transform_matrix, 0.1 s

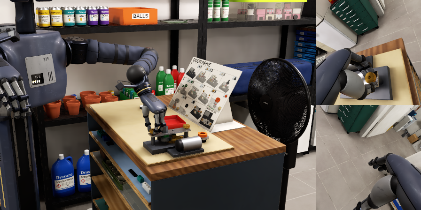R 454 -353 307, 0 0 -100, 100 0 0, 96, tips 15 -12 123, 21 106 124, 4 106 125, -13 107 122, -28 104 102. L 512 182 95, -1 0 -100, -99 13 1, 18, tips 14 -30 124, 23 -64 125, 5 -63 124, -10 -42 56, -22 -41 51. Base. Camera 1283 -882 590, -55 78 -29, 82 58 0
right matrix: 0.000 1.000 0.000 0.454 1.000 0.000 -0.001 -0.353 -0.001 0.000 -1.000 0.307; gripper: 0.096; thumb: 0.015 -0.012 0.123; index: 0.021 0.106 0.124; middle: 0.004 0.106 0.125; ring: -0.013 0.107 0.122; little: -0.028 0.104 0.102
left matrix: -0.130 -0.992 -0.010 0.512 -0.992 0.130 -0.002 0.182 0.003 0.010 -1.000 0.095; gripper: 0.018; thumb: 0.014 -0.030 0.124; index: 0.023 -0.064 0.125; middle: 0.005 -0.063 0.124; ring: -0.010 -0.042 0.056; little: -0.022 -0.041 0.051
base: 0.000 0.000 0.000

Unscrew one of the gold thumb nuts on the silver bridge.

right matrix: 0.000 1.000 0.000 0.454 1.000 0.000 0.000 -0.353 0.000 0.000 -1.000 0.306
left matrix: 0.227 -0.974 -0.003 0.513 -0.974 -0.227 0.001 0.181 -0.002 0.003 -1.000 0.096; gripper: 0.004; thumb: 0.017 -0.043 0.120; index: 0.022 -0.057 0.123; middle: 0.005 -0.058 0.123; ring: -0.011 -0.042 0.056; little: -0.021 -0.041 0.051
